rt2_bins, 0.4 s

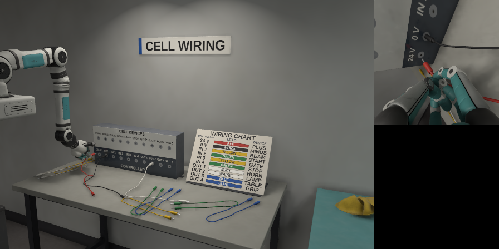R 619 55 81, 73 5 -68, -59 55 -59, 16, tips 0 28 98, 4 -3 139, -7 -11 122, -6 1 139, -26 -8 109. Base. Camera -720 -1227 643, 89 42 -20, 43 -90 1

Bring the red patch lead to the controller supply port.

0 135 127 122 128 128 128 227 128 128 128 128 128 128 128 128 128 128 128 128 128 128 128 128 128 128
